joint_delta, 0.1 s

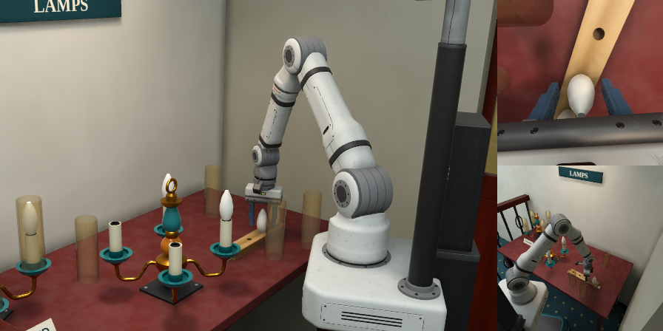R joints 53 41 115 0 24 37, 347 -379 56, 0 0 -100, 100 0 0, 57. Torso joints 517. Camera 92 1384 809, 16 -94 -30, -98 -18 4

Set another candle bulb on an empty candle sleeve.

R500500500500500500471
